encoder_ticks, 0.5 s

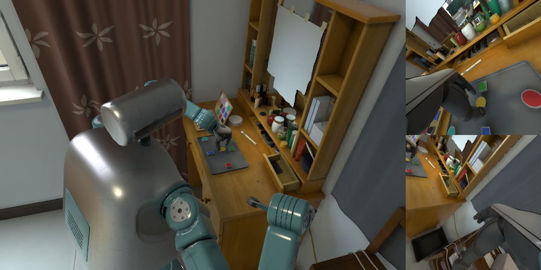R joints -40 66 111 134 102 -99 22, 332 -436 226, 0 0 -100, 100 0 0, 96, tips 15 -12 123, 21 106 124, 4 106 125. L joints 107 28 -94 112 50 -84 89, 579 75 38, 0 0 -100, -100 -4 0, 22, tips 15 -21 124, 15 -73 126, 7 -43 74. Torso joints 119. Base. Camera -105 -576 877, 50 58 -64, 76 -65 0
1591,2801,3306,3577,3213,920,2298,96,15,-12,123,21,106,124,4,106,125,3266,2371,979,3318,2614,1091,3058,22,15,-21,124,15,-73,126,7,-43,74,119,0,0,2048

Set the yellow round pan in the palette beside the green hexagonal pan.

1591,2801,3307,3577,3213,920,2298,96,15,-12,123,21,106,124,4,106,125,3244,2371,967,3314,2588,1103,3064,22,15,-21,124,15,-73,125,7,-43,74,119,0,0,2048
